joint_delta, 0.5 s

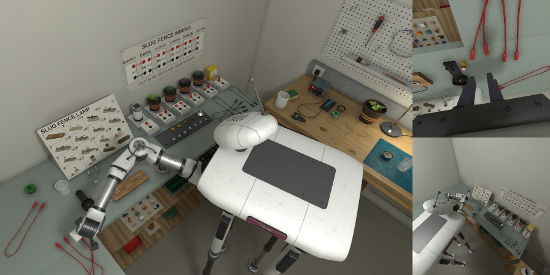R joints -8 108 -102 96 -103 90 -65, 669 411 941, 53 -11 -84, 20 98 -1, 24. Torso joints 616. Base. Camera 51 642 2166, 24 -61 -76, -88 -46 9

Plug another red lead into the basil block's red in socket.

R478479480479482487508500 B500500500
